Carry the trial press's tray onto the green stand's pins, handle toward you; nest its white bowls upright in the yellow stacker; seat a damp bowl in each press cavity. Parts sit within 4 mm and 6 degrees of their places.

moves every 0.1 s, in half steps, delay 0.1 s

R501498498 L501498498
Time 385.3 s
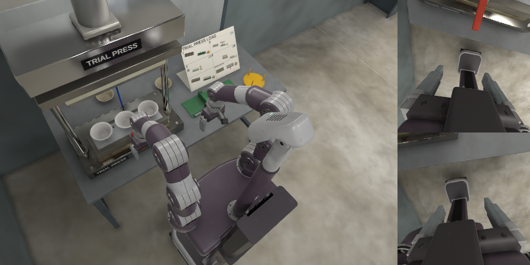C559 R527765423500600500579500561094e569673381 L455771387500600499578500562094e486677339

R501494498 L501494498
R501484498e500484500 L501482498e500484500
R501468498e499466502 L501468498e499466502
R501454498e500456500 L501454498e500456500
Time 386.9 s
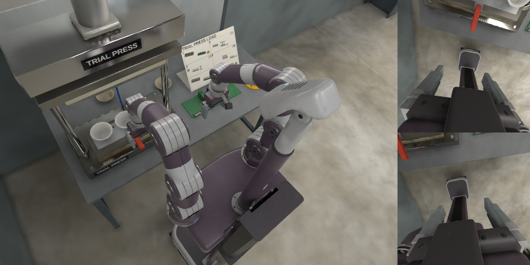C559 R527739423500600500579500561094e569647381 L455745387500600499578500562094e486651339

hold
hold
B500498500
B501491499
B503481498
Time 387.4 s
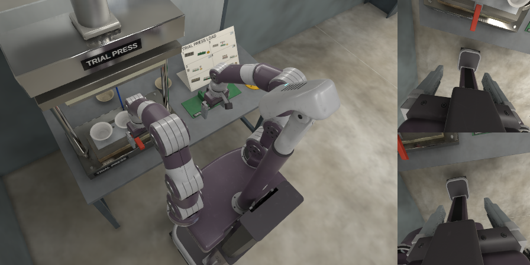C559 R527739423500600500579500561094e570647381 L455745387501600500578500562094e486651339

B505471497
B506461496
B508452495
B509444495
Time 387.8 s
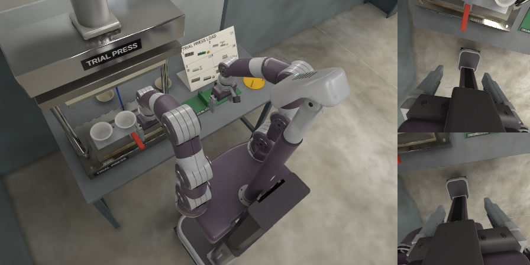C559 R537739433500600500580500560094e578647389 L465745398501600500579500561094e494651348

B509439494
B510436493
B510434493
B510433493
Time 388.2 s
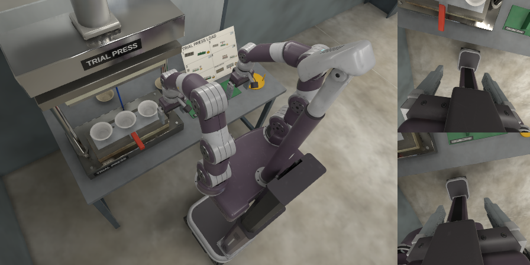C559 R558739453500600500581500559094e597647408 L485745420500600499580500560094e512651368

B510434494
B510437494
B509442494
B508449495
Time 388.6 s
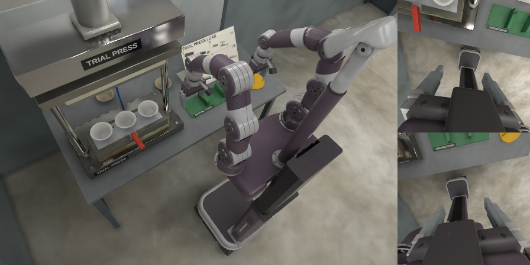C559 R582739476500600500582500557094e622647432 L508745444500600499581500558094e537651394

B507458496
B505467497
B503477497
B502488498
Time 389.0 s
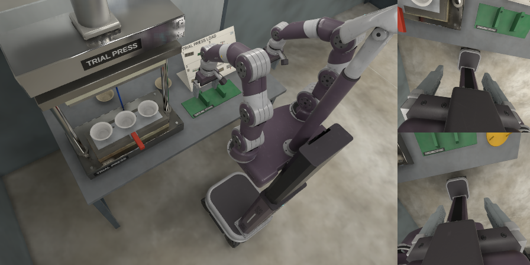C559 R593739486500600500583500556094e632647440 L519745455500600499582500557094e546651403

hold
hold
hold
hold
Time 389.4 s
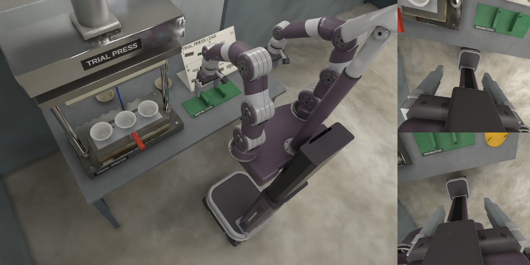C559 R593739487500600500583500556094e634647442 L519745455501600499582500557094e548651405

hold
hold
L486502502500498504500
L443514503503494513500
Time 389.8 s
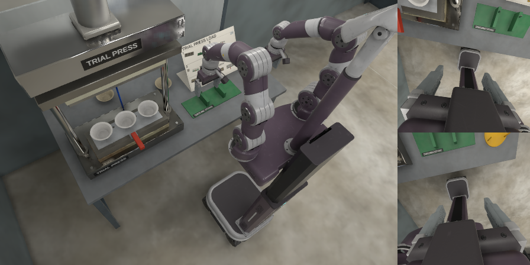C559 R594739487500600500583500556094e634647442 L520745456500600499582500557094e548651405

L388528505505490525500
L337538504510486538500
L297548495513486547500
L272556482515490550500
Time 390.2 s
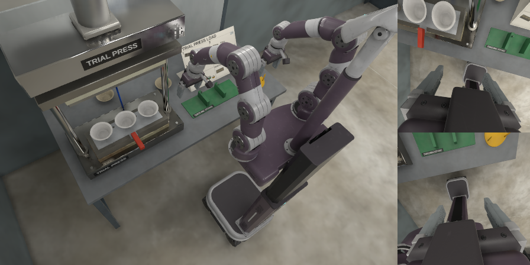C559 R594739487500600500583500556094e634647442 L487753456476597504574516565094e537656412

L267564464520496550500
L285572446523504543500
L320584430528510534500
L366594420530516521500
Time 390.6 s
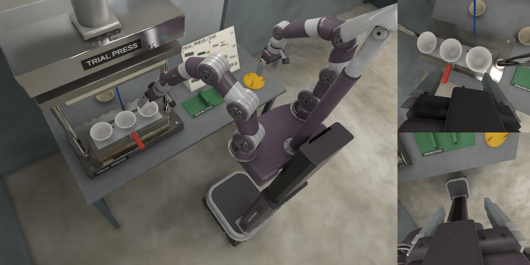C559 R594739487500600500583500556094e634647442 L441770446450584519569526568094e513672412

Re499498502 L417598416530520508500e416596431
Re498498504 L461594418530520497500e436596421
L504588426528520489500e453584423
Re501504498 L526572439524516487500e468568435
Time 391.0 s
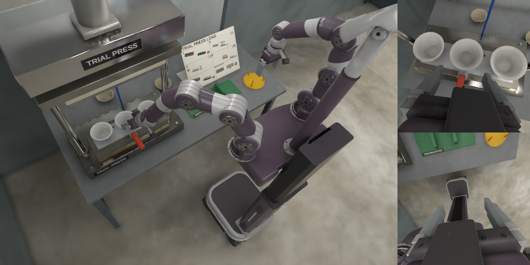C559 R593739487500600500583500556094e634647442 L430789431454579540577513562094e499687401

Re500500500 L531554455520510487500e480550450
Re499496502 L522530473512506490500e488530470
L514512489
L506500496
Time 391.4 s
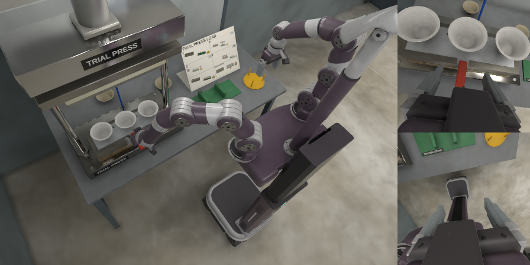C559 R594739487500600500583500556094e634647442 L435800423464577553582500557094e494698391

L503498499
hold
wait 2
L504496500
L504494500
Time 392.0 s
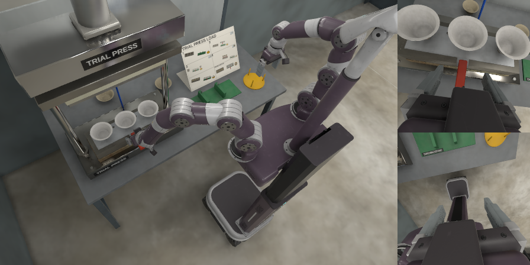C559 R594739487500600500583500556094e634647442 L435800423463577553582500557094e494698390

hold
hold
hold
L498518504502500501461
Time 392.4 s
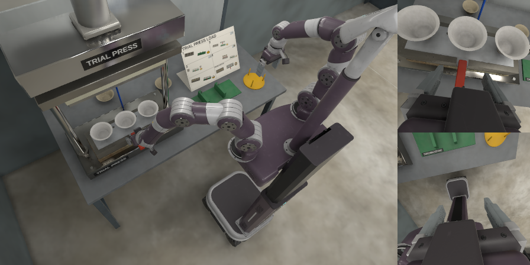C559 R594739487500600500583500556094e634647442 L435799423463577552582500557094e495698390

L494542508
L491558513499498502500
L488566514
L491560513
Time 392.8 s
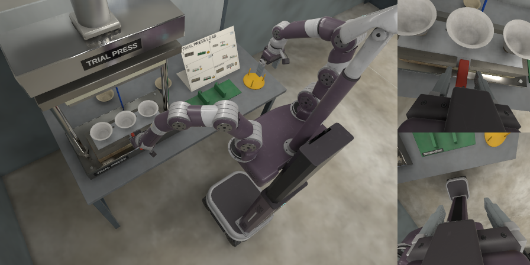C559 R594739487500600500583500556094e634647442 L433809425463577552582500558055e492705391

L493548510
L496534507
L500524504
L501512503
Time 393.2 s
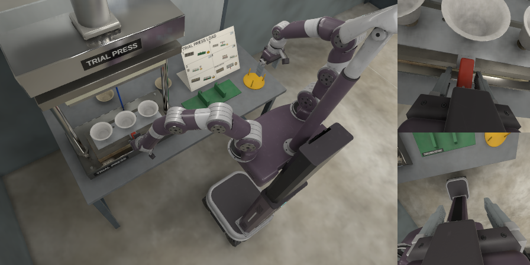C559 R594739487500600500583500556094e634647442 L431820428463577552582500558055e489717393

hold
hold
hold
L502500501502500501460
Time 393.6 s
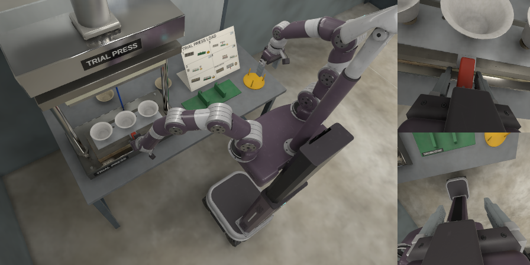C559 R594739487500600500583500556094e634647442 L431820428462577552582501558055e489718394

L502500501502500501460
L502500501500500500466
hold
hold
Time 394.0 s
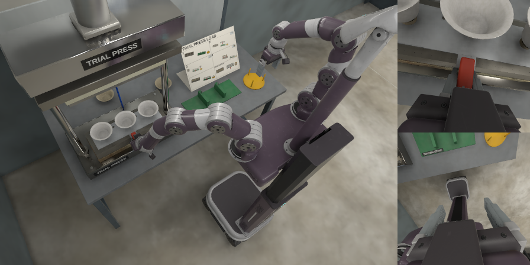C559 R594739487500600500583500556094e634647442 L431820428462577552582501558030e489718394

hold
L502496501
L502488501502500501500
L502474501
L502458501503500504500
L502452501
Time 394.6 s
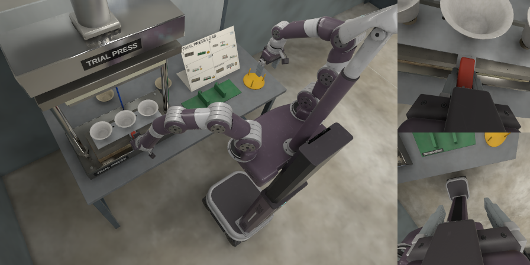C559 R593739487500600500583500556094e634647442 L431818428463577551582501558030e489716394

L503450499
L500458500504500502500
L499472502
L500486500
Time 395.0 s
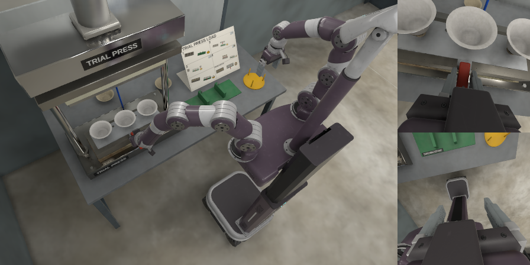C559 R594739487500600500583500556094e634647442 L431809428461576553581501558026e491708393

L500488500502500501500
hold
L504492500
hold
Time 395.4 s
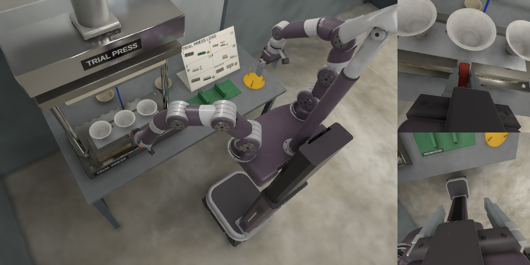C559 R593739487500600500583500556094e634647442 L431808428462576552581501558025e491707394

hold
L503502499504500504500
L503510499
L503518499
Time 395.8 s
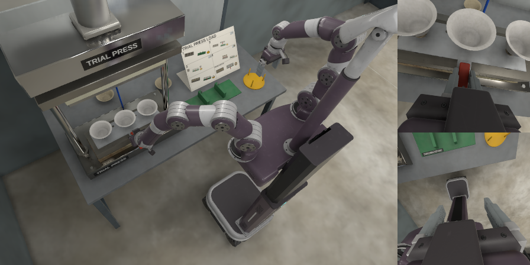C559 R594739487500600500583500556094e634647442 L431809428461574554581501558025e491708393

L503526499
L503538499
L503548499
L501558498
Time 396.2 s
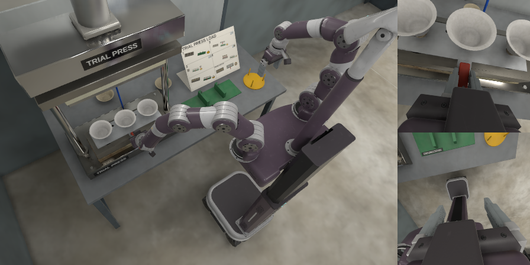C559 R595739486499600500583500556094e634647442 L431811428458572556581502558025e491712392

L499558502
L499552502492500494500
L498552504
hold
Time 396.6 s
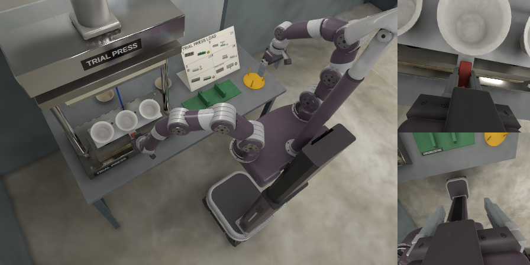C559 R595739486499600500583500556094e634647443 L431815427459572556582501558026e490716392

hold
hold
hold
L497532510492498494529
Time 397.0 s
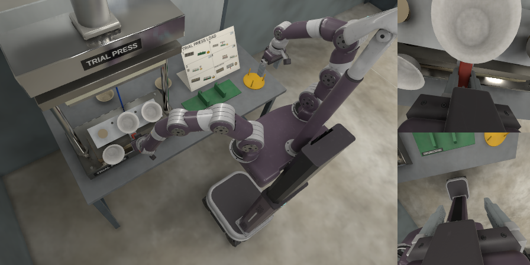C559 R595739486499600500583500556094e634647443 L431816427459573556582501558026e490716392

L497532510
hold
L503496499500500500500
hold
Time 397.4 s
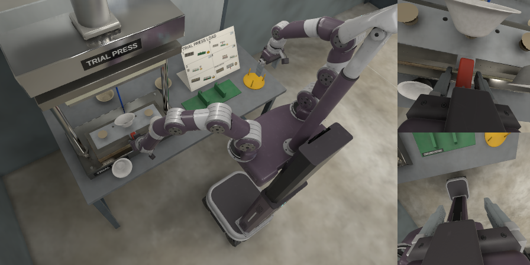C559 R593739487500600500583500556094e634647442 L430820428461575554581501558054e489718393

L509494496502500501492
R505500498
hold
hold
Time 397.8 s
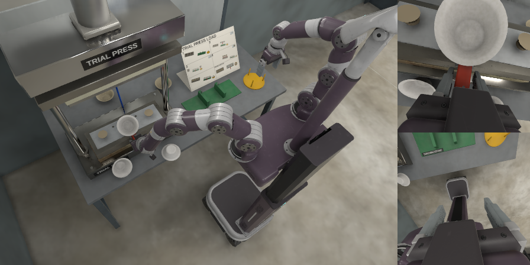C559 R594739487500600500583500556094e634647442 L431819427461574554581501558046e490717393

hold
hold
hold
L505478494
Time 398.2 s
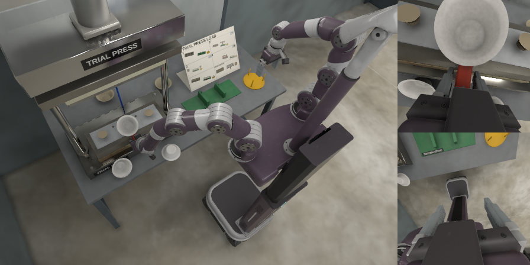C559 R594739487500600500583500556094e634647442 L431819427461574554581501558046e490717393

L509458487
L512438481
L514432480499502502500
L513444488497502505500
